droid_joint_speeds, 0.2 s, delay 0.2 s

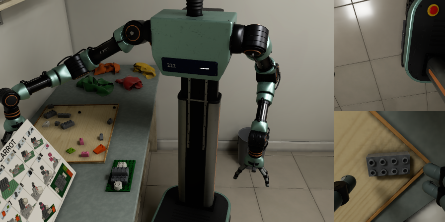R joints 12 59 56 57 -83 0, 396 -687 872, 1 -1 -100, 88 -48 1, 78, tips 0 -48 146, 12 47 146, -12 47 146. L joints -52 13 102 10 -50 93, 66 300 639, 0 0 -100, 0 -100 0, 126, tips 0 75 145, 12 -74 147, -12 -74 147. Torso joints 767. Base. Camera 1314 280 1681, -83 -27 -49, -29 96 -2

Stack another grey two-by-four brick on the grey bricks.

[0.16, -0.21, -0.32, -0.22, 0.16, -0.19, 0.38, 0.000, 0.000, 0.000, 0.000, 0.000, 0.000, 0.000, 0.000, 0.000, 0.00, 0.00, 0.00, 0.00, 0.00, 0.00, 0.00, 0.000, 0.000, 0.000, 0.000, 0.000, 0.000, 0.000, 0.000, 0.000, 0.000, 0.000, 0.000, 0.00]
